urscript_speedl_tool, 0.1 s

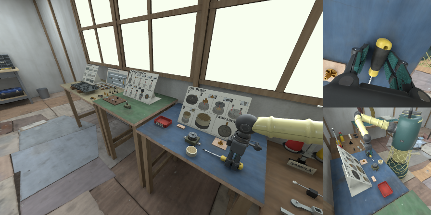R 363 532 429, -1 100 0, -62 -1 -78, 52. Base. Camera 552, 0 46 89, 100 0 0

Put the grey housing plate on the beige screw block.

speedl(in_tool([0.000, 0.000, 0.000, 0.00, 0.00, 0.00]), a=5)
rq_move(137)
set_base([0.000, 0.000, 0.00])
